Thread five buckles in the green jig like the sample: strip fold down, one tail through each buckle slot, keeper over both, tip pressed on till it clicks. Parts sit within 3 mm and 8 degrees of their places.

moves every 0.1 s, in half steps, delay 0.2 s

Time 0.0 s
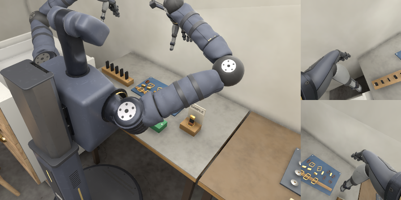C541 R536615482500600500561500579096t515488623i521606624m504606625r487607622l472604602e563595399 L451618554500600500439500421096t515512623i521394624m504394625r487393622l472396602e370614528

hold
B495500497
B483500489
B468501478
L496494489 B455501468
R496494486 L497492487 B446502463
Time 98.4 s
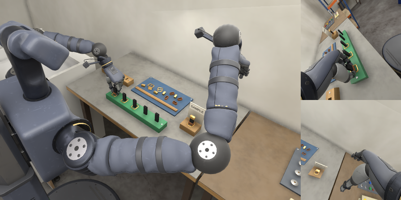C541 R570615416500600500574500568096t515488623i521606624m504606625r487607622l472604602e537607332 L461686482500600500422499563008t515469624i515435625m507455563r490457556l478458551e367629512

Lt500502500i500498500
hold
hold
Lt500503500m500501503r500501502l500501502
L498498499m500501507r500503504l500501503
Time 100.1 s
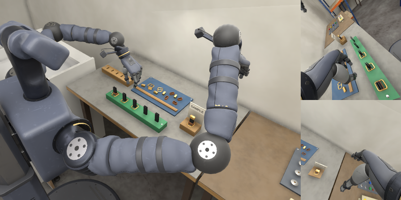C541 R571615416500600500574500568096t515488623i521606624m504606625r487607622l472604602e537607332 L486671479499600500424499565016t515475624i515431625m507457573r490460566l478460559e393621512

L624500487501504498500e621508456
L623504484501504498500e618506444
L621512485501504498500
L614526487501504498500
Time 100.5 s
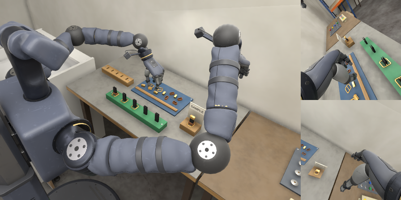C541 R570615416500600500574500568096t515488623i521606624m504606625r487607622l472604602e537607332 L512671475499600500426499567016t515475624i515431625m507456574r490460566l479461560e419622505

L587546491
L555562496
L526554500
L509536502
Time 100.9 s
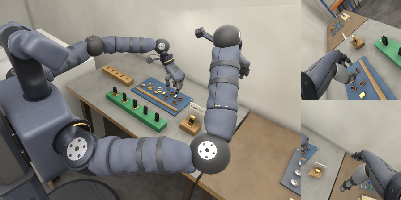C541 R571615416500600500574500568096t515488623i521606624m504606625r487607622l472604602e537607332 L536676472499600500428499570016t515475624i515431625m507456574r490460566l479461560e442628490

L500518503
hold
hold
L500498500500502500500
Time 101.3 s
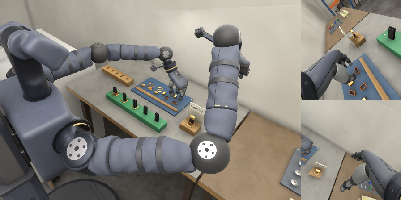C541 R570615416500600500574500568096t515488623i521606624m504606625r487607622l472604602e537607332 L539685472500600501428499569016t515475624i515431625m507456574r490460566l479461560e446633487

hold
hold
hold
L499508502
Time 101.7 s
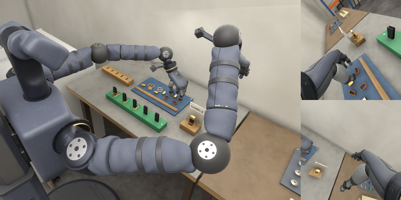C541 R570615416500600500574500568096t515488623i521606624m504606625r487607622l472604602e537607332 L539684472500600501429499570016t515475624i515431625m507456574r490460566l479461560e446633486

L499518502
L499530502498500499500e499510502
L500536500
L500530500
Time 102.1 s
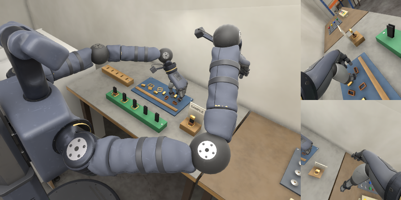C541 R570615416500600500574500568096t515488623i521606624m504606625r487607622l472604602e537607332 L539687472500600501429499570016t515475624i515431625m507456574r490460566l479461560e446634486

L500520500
hold
L500502500
hold
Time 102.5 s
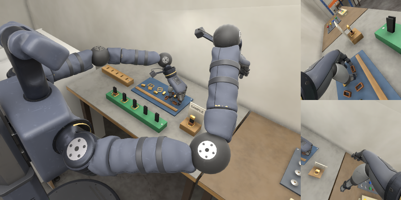C541 R571615416500600500574500568096t515488623i521606624m504606625r487607622l472604602e537607332 L539693472500600500429500570016t515475624i515431625m507456574r490460566l479461560e446637486

hold
Lt500497500i500503500
Lt500496500i500504500
hold
Lt500497500i500504500
Lt500497500i500504500
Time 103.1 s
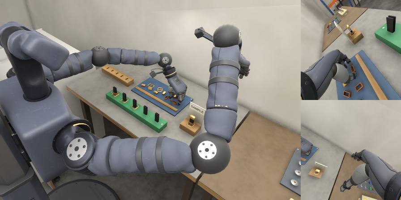C541 R571615416500600500574500568096t515488623i521606624m504606625r487607622l472604602e537607332 L539693472500600500429500570012t516472624i515434625m507456574r490460566l479461560e446637486

Lt499500500i500501500
Lt500496499i501505499m500500499r500500499l500500499
Lt500491497i501509497m500500497r500500497l501500497
L500498500t501490497i501510497
L500484500t501489497i501510497m500500497r500500497l501500497
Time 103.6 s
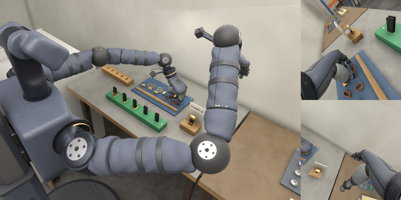C541 R571615416500600500574500568096t515488623i521606624m504606625r487607622l472604602e537607332 L539693472500600500429500570010t515471624i516435625m507456573r490460566l479461559e446637486

L498464499m500500497r500500497l501500497
L488436498t501490498m500500497
L473416499m500500497r500500497l500500498
L439418499500498500500m500500497r500500497l500500498e436446556
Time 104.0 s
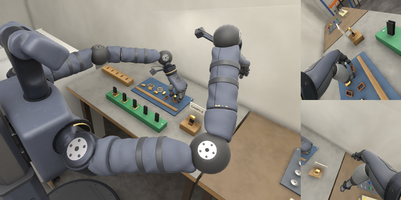C541 R571615416500600500574500568096t515488623i521606624m504606625r487607622l472604602e537607332 L539688472500600500429500570008t515470624i515437625m507456569r490460562l479461555e446636487

L409436498e409448571
L386462498499496502500m500500497r500499498l500499498e392462572
L377480496499496502500e387472563
L374488496499496502500e382478554
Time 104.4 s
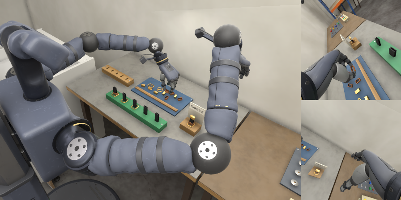C541 R571615416500600500574500568096t515488623i521606624m504606625r487607622l472604602e537607332 L525672472501600501428500569008t515470624i515437625m507456566r490461559l479461553e433625497

L373490495m500499498r500499499l500499499e384482542
L373490495499498502500
L377492496499496502500
L392500497r499499499l500499499
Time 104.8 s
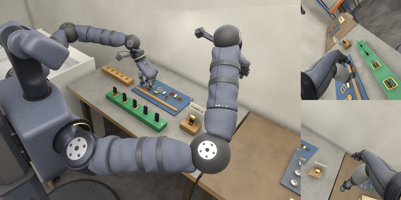C541 R571615416500600500574500568096t515488623i521606624m504606625r487607622l472604602e537607332 L498669471501600500426500567008t515470624i515437625m507456563r490459557l479459552e409620509

L410506497499498502500
L443514497
L470516499r500498499e472502500
L488514498
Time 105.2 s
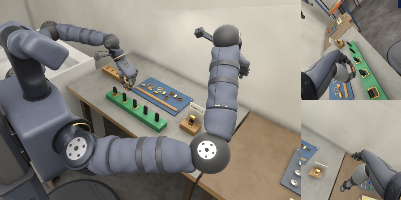C541 R570615416500600500574500568096t515488623i521606624m504606625r487607622l472604602e537607332 L477669470501600500424501565009t515470624i515437625m507455563r490458556l478458551e387620513

hold
hold
hold
hold
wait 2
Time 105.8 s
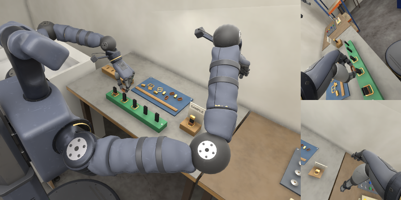C541 R570615416500600500574500568096t515488623i521606624m504606625r487607622l472604602e537607332 L474672470500600500425500566009t515470624i515437625m507455563r490457556l478458550e383621513

L502510501500504500500
L502518501500506500500
L502520501500506500500
L500514500
L500510500
L498512499
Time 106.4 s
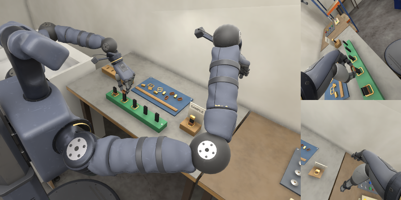C541 R570615416500600500574500568096t515488623i521606624m504606625r487607622l472604602e537607332 L475674470500600500427500568009t515470624i515437625m507455563r490457556l478458550e384622513

L499516502
L499520502
L502526501
L500530500
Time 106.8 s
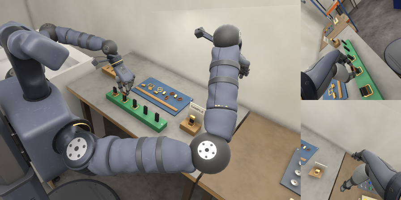C541 R570615416500600500574500568096t515488623i521606624m504606625r487607622l472604602e537607332 L474677470500600500427500568009t515470624i515436625m507455563r490457556l478458550e384624513

L500528500
L500524500
L500518500
L500514500
